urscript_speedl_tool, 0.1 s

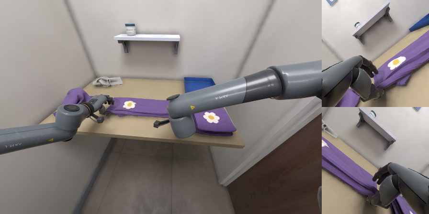R 70 389 420, 4 87 49, 8 -49 87, 42, tips 17 17 123, 26 76 125, 6 76 124, -15 76 121. L -283 389 456, 5 87 49, -9 49 -87, 42, tips 17 -17 123, 26 -76 125, 6 -76 125, -15 -76 121. Base. Head 0 40. Camera 429, 0 64 77, 100 0 0

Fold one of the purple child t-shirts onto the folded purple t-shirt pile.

speedl(in_tool([0.001, -0.002, -0.063, 0.30, 0.01, 0.01]), a=5) # right
rq_move(142) # right
set_thumb([0.000, 0.000, 0.000]) # right
set_index([0.000, 0.000, 0.000]) # right
set_middle([0.000, 0.000, 0.000]) # right
set_ring([0.000, 0.000, 0.000]) # right
speedl(in_tool([0.003, -0.002, -0.064, -0.23, -0.01, 0.01]), a=5) # left
rq_move(143) # left
set_thumb([0.000, 0.000, 0.000]) # left
set_index([0.000, 0.000, 0.000]) # left
set_middle([0.000, 0.000, 0.000]) # left
set_ring([0.000, 0.000, 0.000]) # left
set_base([0.000, 0.000, 0.00])
set_head([0.00, 0.00])
